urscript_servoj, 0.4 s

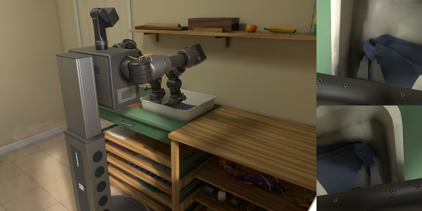R joints 96 10 -123 98 -56 -10 87, 537 -107 41, 20 0 -98, -98 0 -20, 7. L joints 96 4 -122 94 -58 -8 90, 536 62 42, 20 0 -98, 98 0 20, 7. Torso joints 738. Base. Camera -795 -1186 704, 68 65 -34, 68 -73 -4
servoj([1.6800, 0.1754, -2.1549, 1.7162, -0.9844, -0.1753, 1.5157]) # right
rq_move(238) # right
servoj([1.6708, 0.0641, -2.1360, 1.6397, -1.0057, -0.1415, 1.5625]) # left
rq_move(239) # left
set_torso([0.738])
set_base([0.000, 0.000, 0.0000])

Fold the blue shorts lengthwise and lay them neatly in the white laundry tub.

servoj([1.6744, 0.1699, -2.1561, 1.7028, -0.9858, -0.1609, 1.5093]) # right
rq_move(245) # right
servoj([1.6593, 0.0648, -2.1304, 1.6244, -1.0103, -0.1288, 1.5538]) # left
rq_move(243) # left
set_base([0.000, 0.000, -0.0004])
